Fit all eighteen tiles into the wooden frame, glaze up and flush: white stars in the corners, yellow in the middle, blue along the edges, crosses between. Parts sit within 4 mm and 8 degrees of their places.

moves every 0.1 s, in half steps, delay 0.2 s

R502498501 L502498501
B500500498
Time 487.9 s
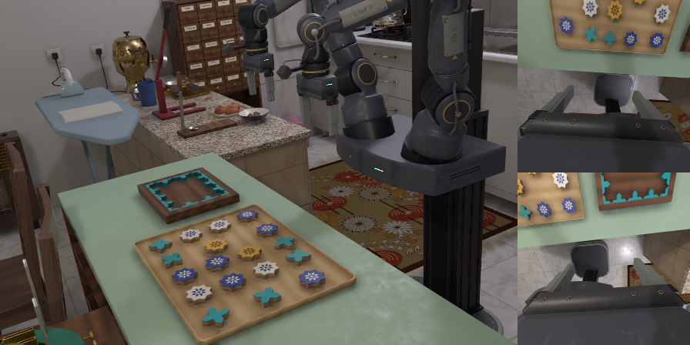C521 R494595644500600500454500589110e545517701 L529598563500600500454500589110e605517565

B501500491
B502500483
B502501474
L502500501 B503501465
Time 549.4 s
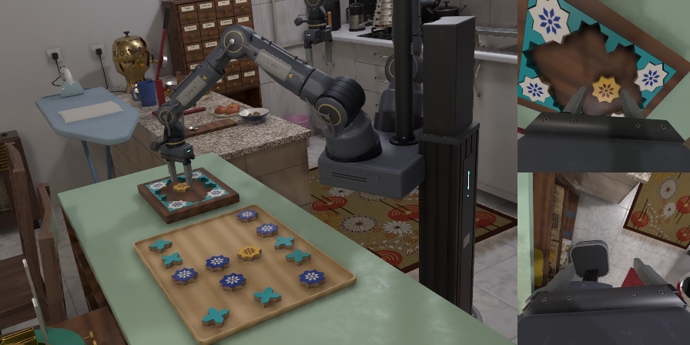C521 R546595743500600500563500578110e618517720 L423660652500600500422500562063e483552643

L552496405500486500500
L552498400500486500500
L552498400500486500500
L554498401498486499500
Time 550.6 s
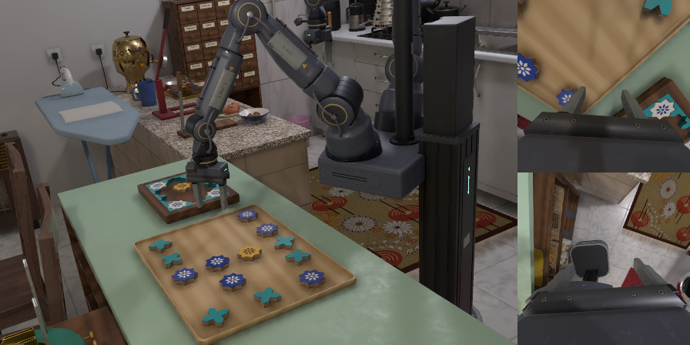C521 R546595743500600500563500578110e618517720 L455658591499600500407499536067e492533610

L554498401498486499500
L554498401500486500500
L552498405500486500500
L549500412500486500500
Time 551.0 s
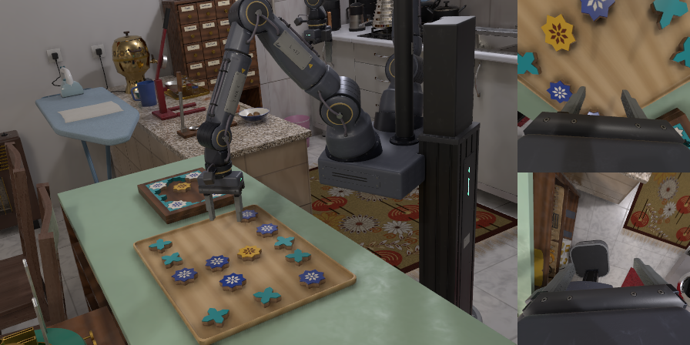C521 R546595743500600500563500578110e618517720 L464658572500600500404500527067e495532598

L543502422500488500500
L534506438498492499500
L524510458
L518512473
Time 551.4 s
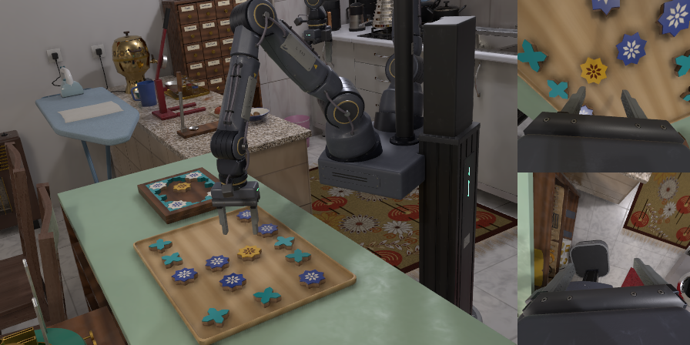C521 R546595743500600500563500578110e618517720 L476658550500600501401500516067e496534587

L508508486
hold
hold
hold
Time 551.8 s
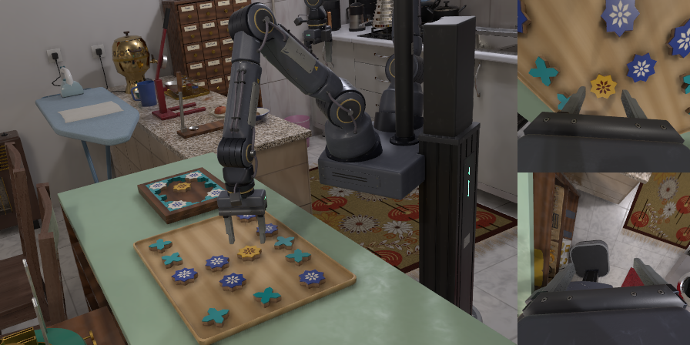C521 R546595743500600500563500578110e618517720 L479660543500600500401500515067e495536583

hold
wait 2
L506514502
L506530502500498500500
L506532502
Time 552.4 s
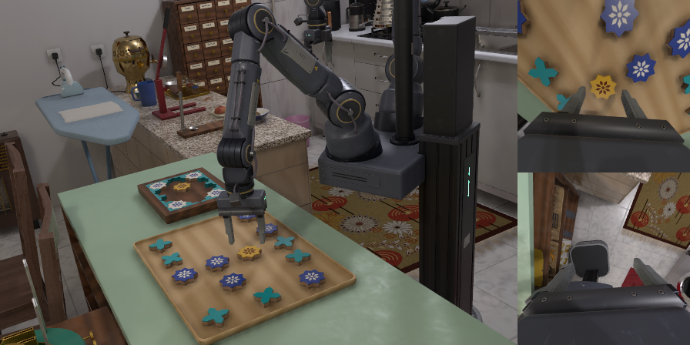C521 R546595743500600500563500578110e618517720 L479661543500600499401500515067e495536584

L503522499
L503514499
L502508501
hold
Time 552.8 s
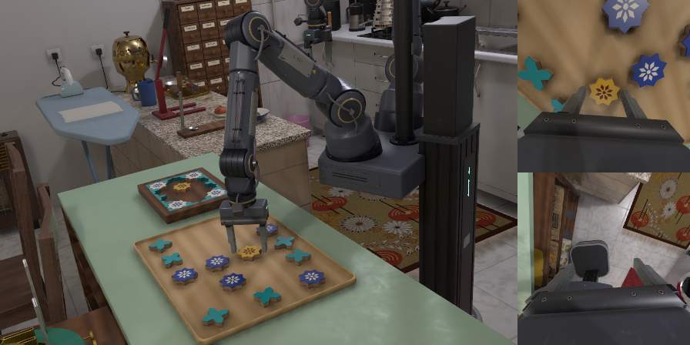C521 R546595743500600500563500578110e618517720 L480667544501600500401501514067e492540581

hold
hold
L503498499502500501496
hold
hold
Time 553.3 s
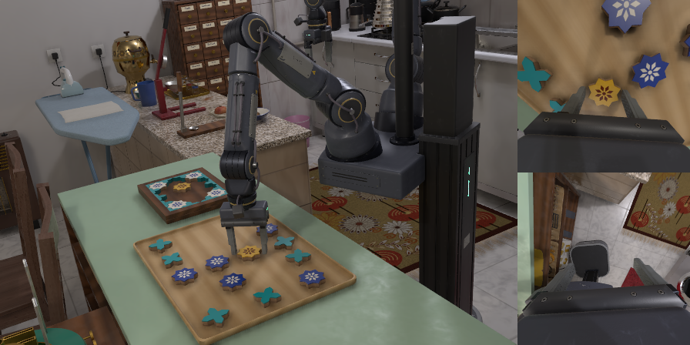C521 R546595743500600500563500578110e618517720 L480668544500600500401501514067e492541581

hold
hold
L502498501499500502496
hold
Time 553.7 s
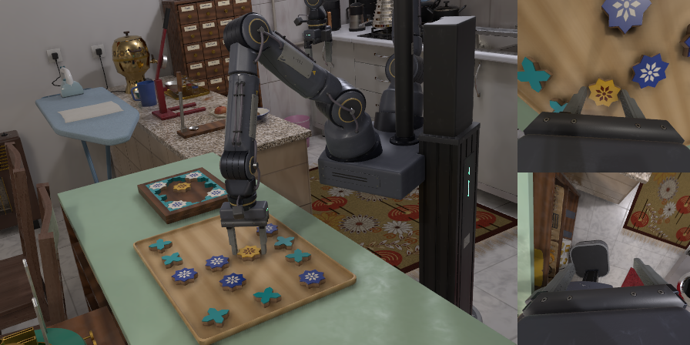C521 R546595743500600500563500578110e618517720 L480668544500600500401500514063e492541580

L503498499500500500496
hold
L502498501500500500496
hold
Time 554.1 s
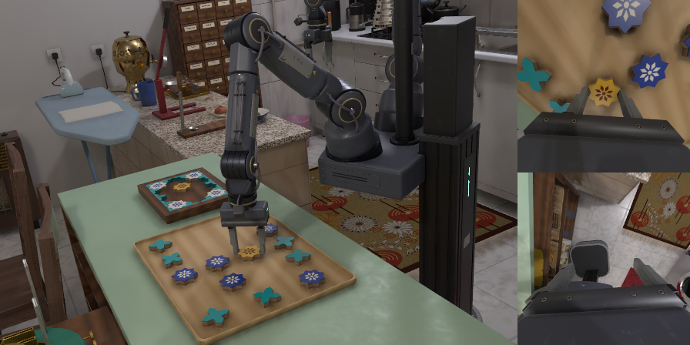C521 R546595743500600500563500578110e618517720 L480668544500600500401500514056e492541580

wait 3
L503482499
L502464501
L494450515500498500500
L485446531500496500500
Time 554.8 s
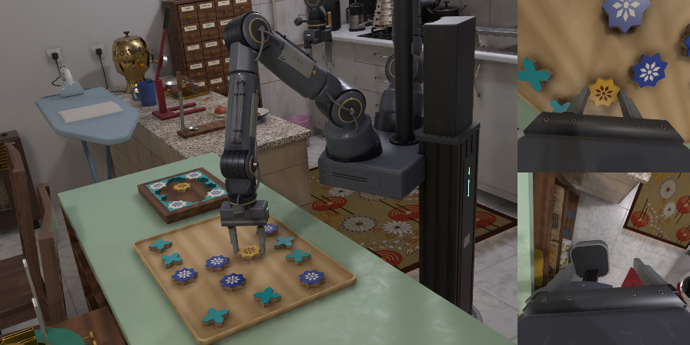C521 R546595743500600500563500578110e618517720 L480666544500600500401500514056e493540581

L472462558500496500500
L459480583500494500500
L450492594500492500500
L449498598500492500500
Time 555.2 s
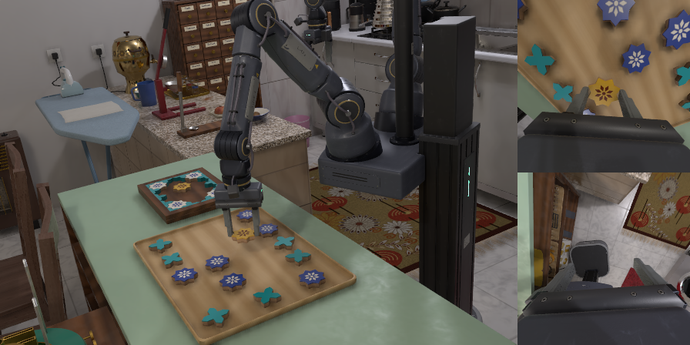C521 R546595743500600500563500578110e618517720 L476657551500600500401500512056e497533588

L451500597500494500500
L451498597500494500500
L450498596500492500500
L449498598502492501500
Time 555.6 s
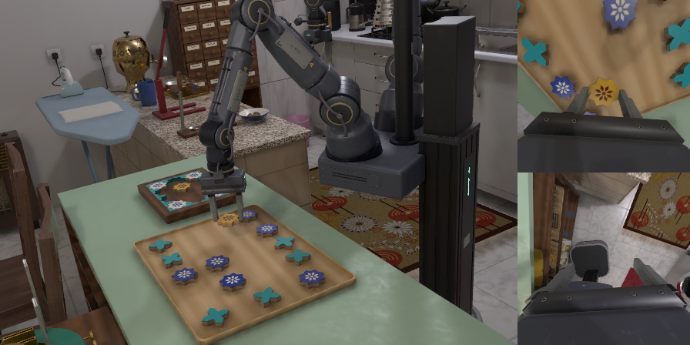C521 R546595743500600500563500578110e618517720 L465656572500600500400500506056e495531601

L451498597502494501500
L450498596502494501500
L450498596500492500500
L449498598499492502500
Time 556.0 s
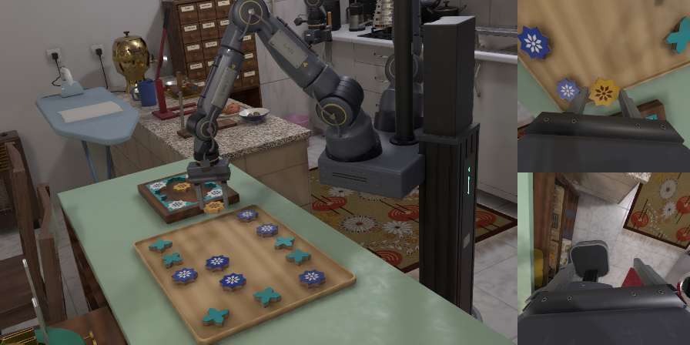C521 R546595743500600500563500578110e618517720 L454656593500600500400500501056e492533615

L451500597499494502500e494526571
L451500597502494501500e493530569
L452498590502492501500
L453498587502492501500
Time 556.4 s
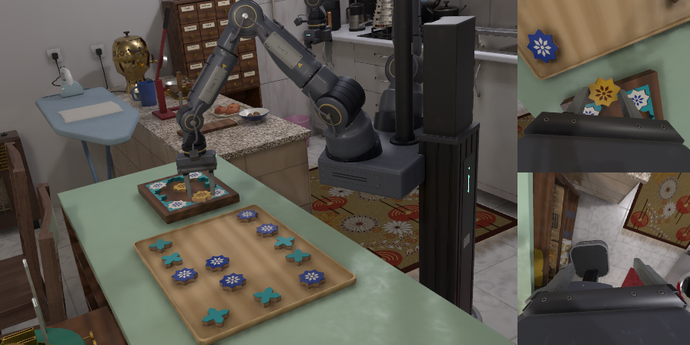C521 R546595743500600500563500578110e618517720 L442656615500600499400500495056e490537631

L463502573
L471506559500498500500
L478512543500498500500
L487514525
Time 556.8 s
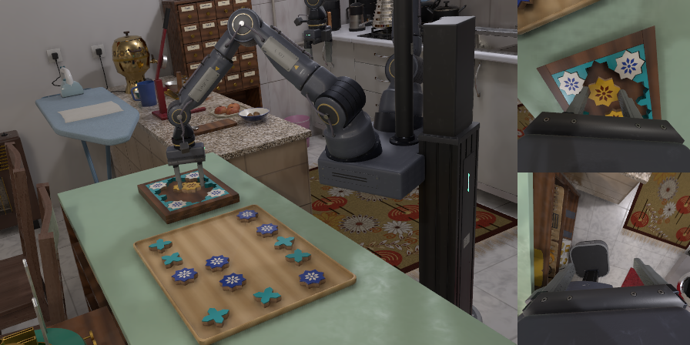C521 R546595743500600500563500578110e618517720 L432657634500600500400500490056e489544642

L495508511
hold
hold
hold
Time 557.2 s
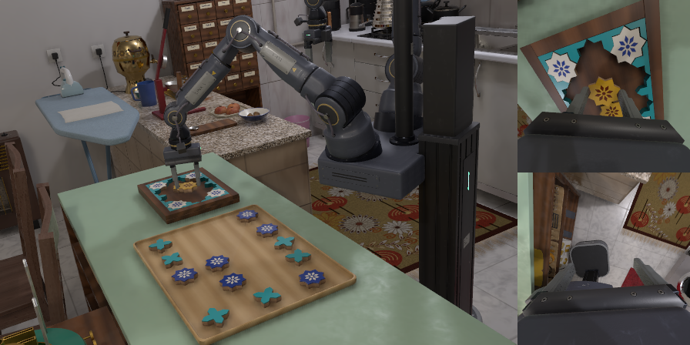C521 R546595743500600500563500578110e618517720 L429659640501600500401501489056e487548646

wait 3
L503506499
L502514501499498502500
L502520501
L502522501
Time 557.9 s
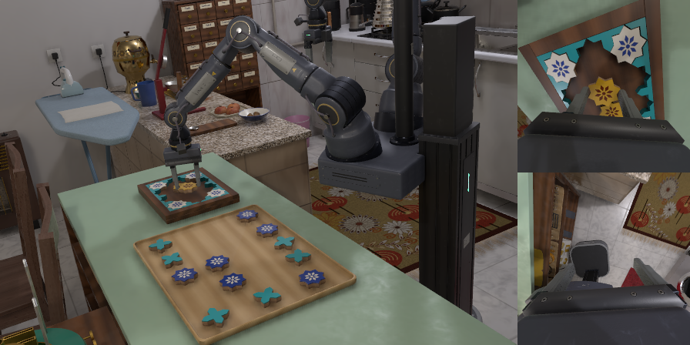C521 R546595743500600500563500578110e618517720 L429660640500600500401500489056e487549646

L501518498
L501512498500500500510
L501504498500500500507
hold
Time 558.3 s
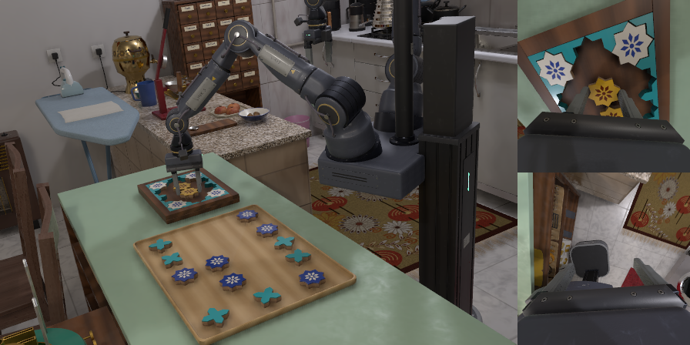C521 R546595743500600500563500578110e618517720 L429665640500600500401500488056e486552647

hold
hold
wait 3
L503482499
L506466496500500500504
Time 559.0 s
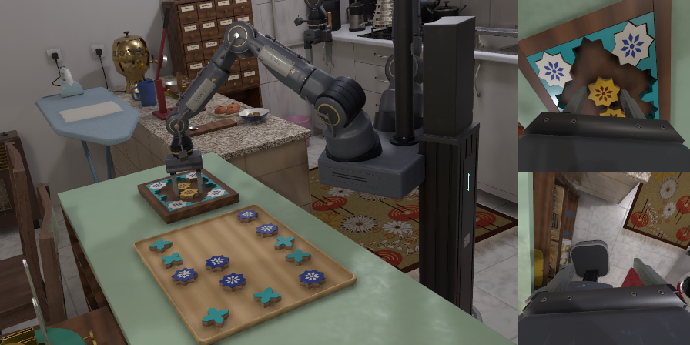C521 R546595743500600500563500578110e618517720 L429665640500600500401500488063e485552647

L525462480500504500500
L547470461500510500500
L563480442500514500500
L574492431500518500500
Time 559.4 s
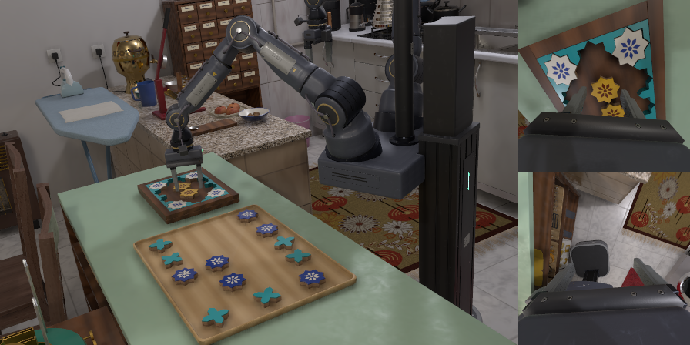C521 R546595743500600500563500578110e618517720 L431660639500600499401500489063e488547645

L581498425501520498500
L581498425501522498500
L583498424500522500500
L583498426500520500500
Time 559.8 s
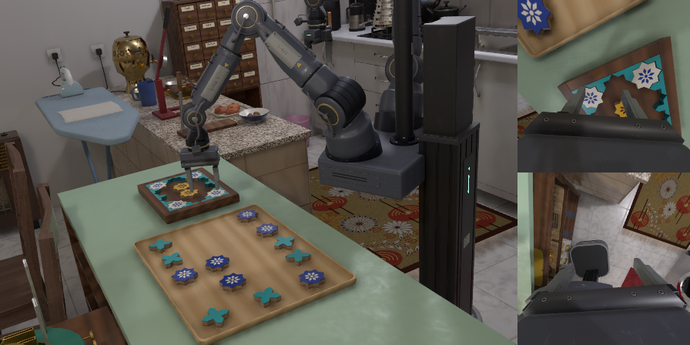C521 R546595743500600500563500578110e618517720 L446658624500600500400500502067e493537635

L579500429498520499500
L577500430498520499500
L566502439500516500500
L552506452500512500500
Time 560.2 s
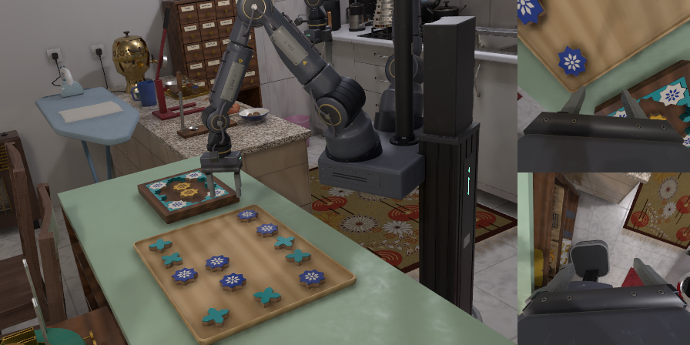C521 R546595743500600500563500578110e618517720 L463658608500600500402500519067e497529620

L538512466
L524514479
L513508490
hold
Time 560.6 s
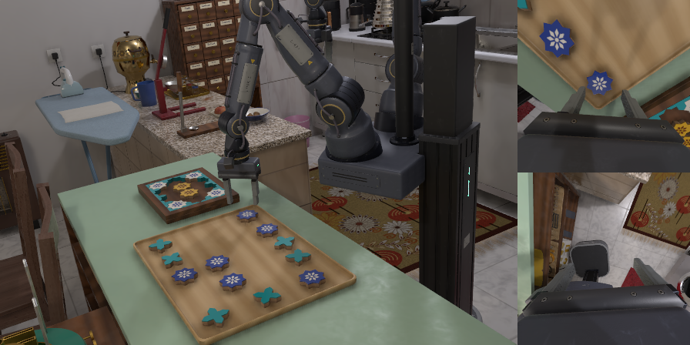C521 R546595743500600500563500578110e618517720 L475659597499600500404499528067e500527610

hold
hold
hold
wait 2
L502516501
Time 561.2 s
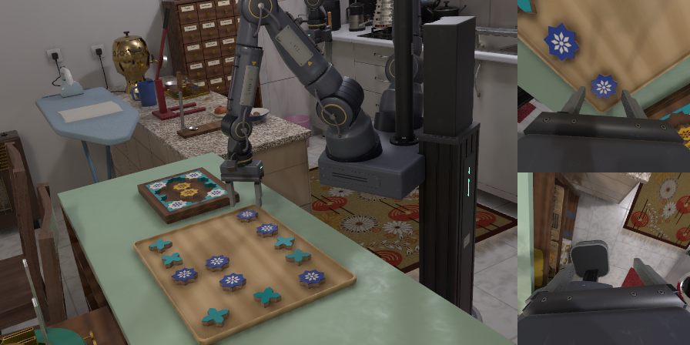C521 R546595743500600500563500578110e618517720 L476660596500600500404500528067e499527608

L502532501
L500532500
L500522500
L502514501500500500500
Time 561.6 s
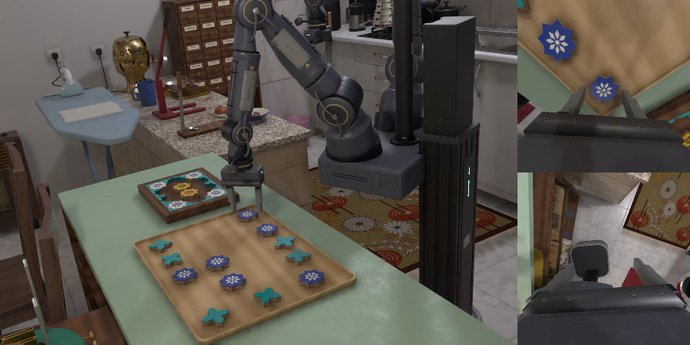C521 R546595743500600500563500578110e618517720 L477664596500600500404500528067e495530608

L503508499
hold
hold
hold
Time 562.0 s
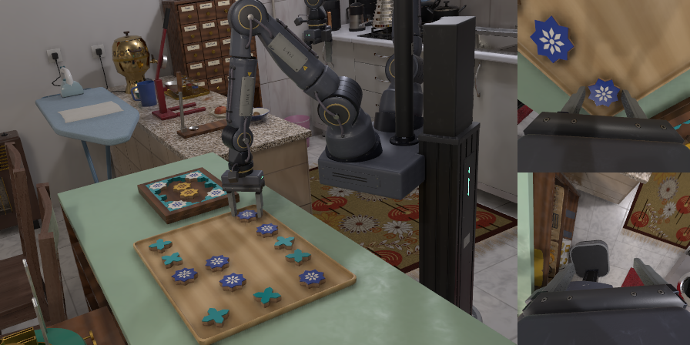C521 R546595743500600500563500578110e618517720 L476668596500600500404500528067e492533607

L502498501500500500496
hold
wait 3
L501498498500500500496
hold
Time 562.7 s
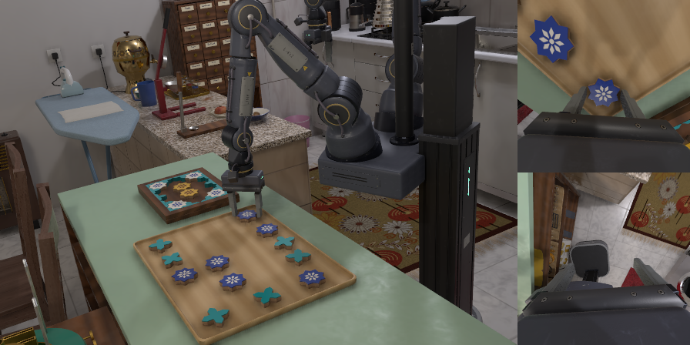C521 R546595743500600500563500578110e618517720 L476668597500600500404500528063e492533607

L502500501500500500496
L502500501
L502500501500500500496
hold
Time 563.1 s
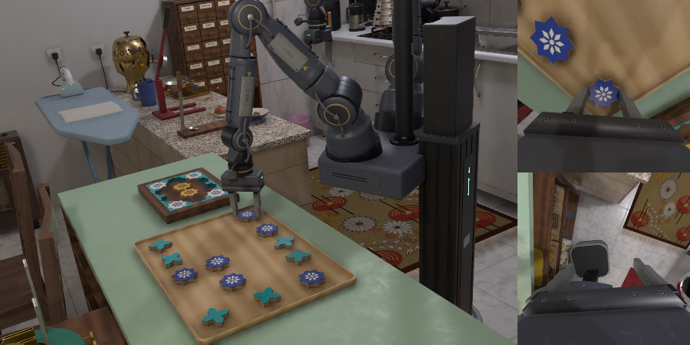C521 R546595743500600500563500578110e618517720 L476668596500600500404500528056e492533607

hold
hold
L503498499502500501506
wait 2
L500500500
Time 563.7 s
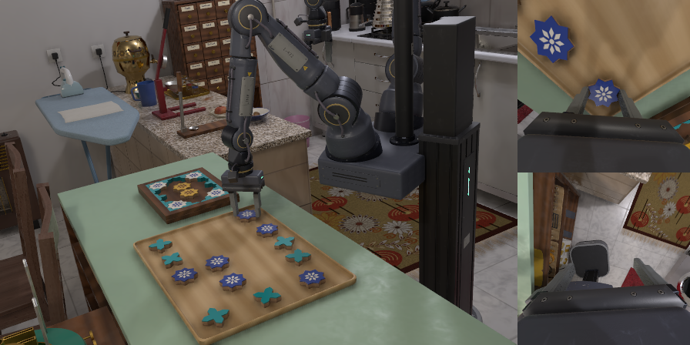C521 R546595743500600500563500578110e618517720 L476668597500600500404500528056e492533606

L500490500
L500474500
L498458506500502500500
L489448515500504500500
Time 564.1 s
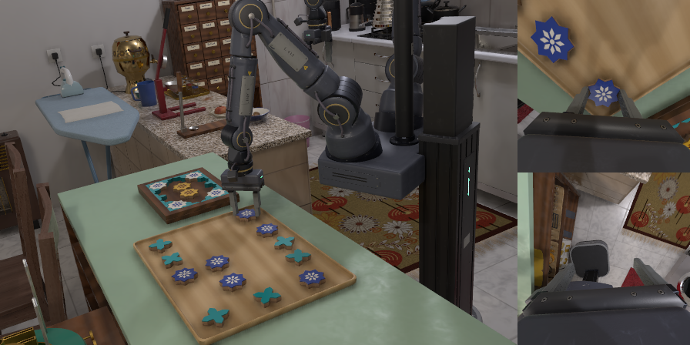C521 R546595743500600500563500578110e618517720 L476666597500600500404500528056e493533607

L471452533500508500500
L448472557498510499500
L435488575498512499500
L430496581500512500500
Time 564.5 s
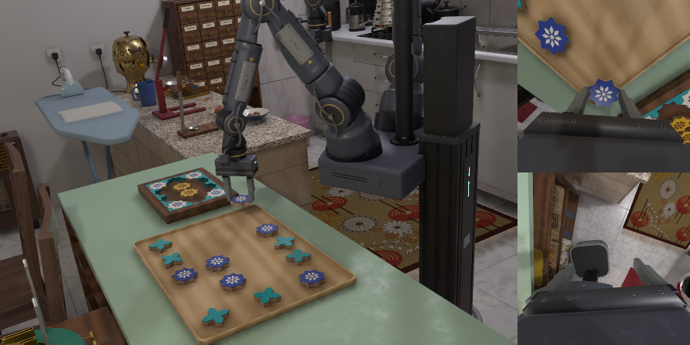C521 R546595743500600500563500578110e618517720 L471657602500600500405500532056e500526612

L430498579502514501500
L432498580501514503500
L429498583501514503500
L430500581500512500500
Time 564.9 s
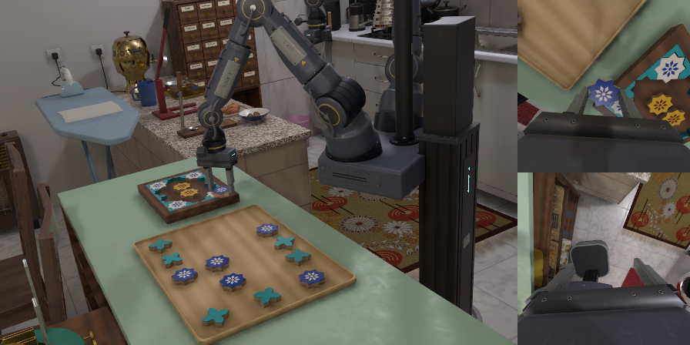C521 R546595743500600500563500578110e618517720 L456656620501600500409501541056e497530625

L427500582500512500500
L430498579502512501500
L430498579502514501500
L429498579501514503500
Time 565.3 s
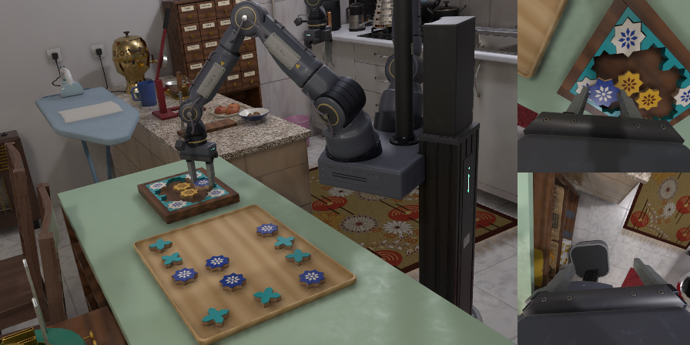C521 R546595743500600500563500578110e618517720 L440656638501600499413501549056e492538637

L431498578501512503500
L435500575500512500500
L439502568500512500500
L450504557502510501500
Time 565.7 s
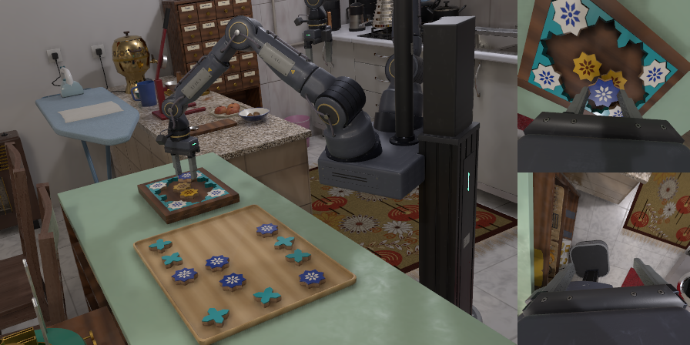C521 R546595743500600500563500578110e618517720 L425656655500600500418500558056e487548645

L464508541
L476512527501502503500
L488510514
L496504505
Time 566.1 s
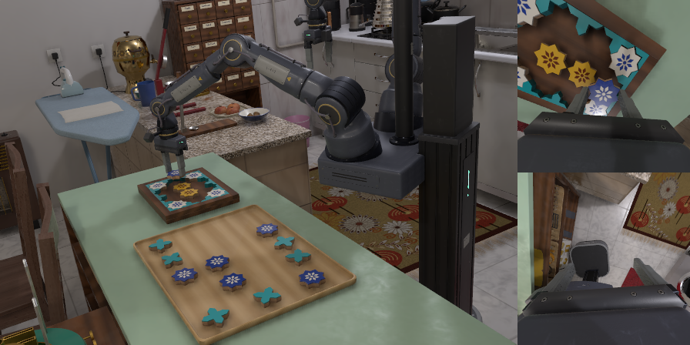C521 R546595743500600500563500578110e618517720 L415658667501600500422501562056e482560649

hold
hold
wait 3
L502506501
L504514502500502500500
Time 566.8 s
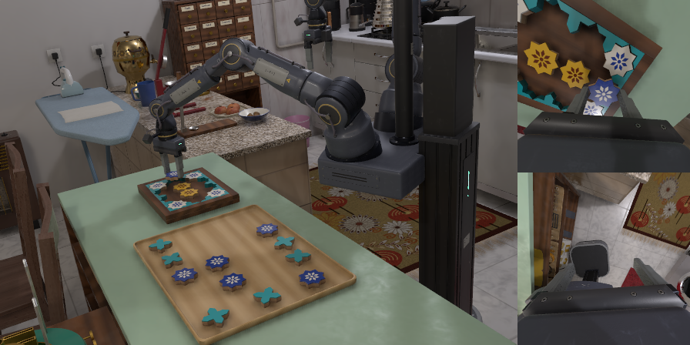C521 R546595743500600500563500578110e618517720 L413659668500600500422500562056e481563650

L504516502
L503514499
L503510499
L503508499500500500510
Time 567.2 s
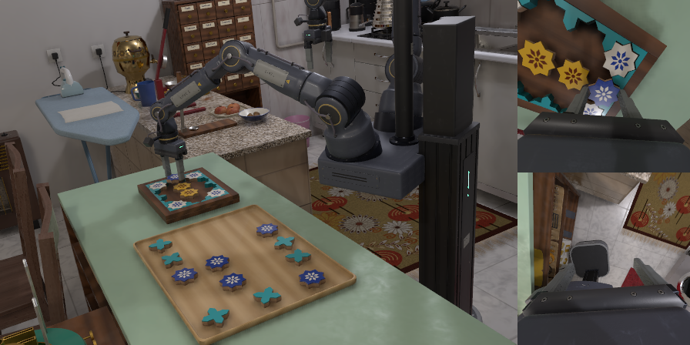C521 R546595743500600500563500578110e618517720 L414662669500600500422500563056e480565651

L501504498500500500507
hold
hold
hold
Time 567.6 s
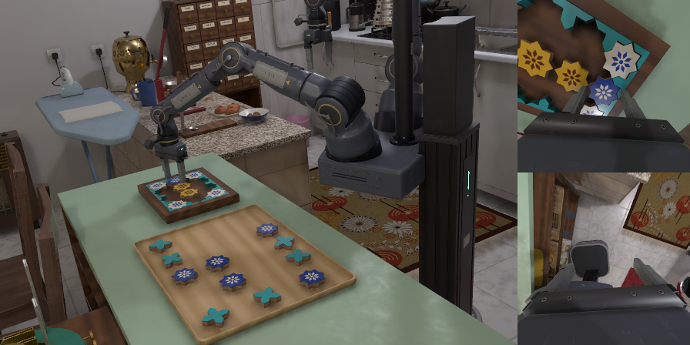C521 R546595743500600500563500578110e618517720 L414664668500600500422500563066e480566651

hold
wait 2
L503482497
L508468492500500500504
L523466475
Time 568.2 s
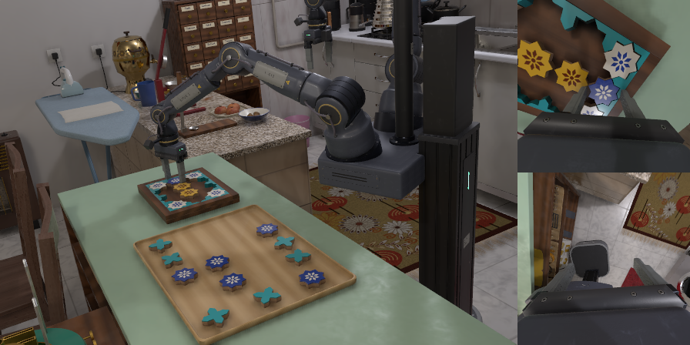C521 R546595743500600500563500578110e618517720 L414664668500600500422500563063e480566651

L539476453
L553486433500502500500
L564494423
L566498419500504500500
